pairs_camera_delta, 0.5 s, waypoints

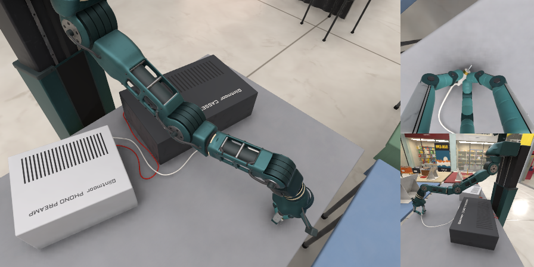R 238 242 777, -5 61 79, -98 -20 9, 5, tips 0 -17 152, 6 4 149, -6 4 149. Base. Camera 1563, 6 -61 -79

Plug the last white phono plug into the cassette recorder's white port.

position x=+1 y=-12 z=-16 rotation rx=+0.1 ry=-0.1 rz=+0.1 grip=+28 thumb thumb_x=+0 thumb_y=+34 thumb_z=-22 index index_x=-31 index_y=-18 index_z=-31 middle middle_x=+31 middle_y=-18 middle_z=-31 | base forward=+0 left=+0 turn_left=+0.0
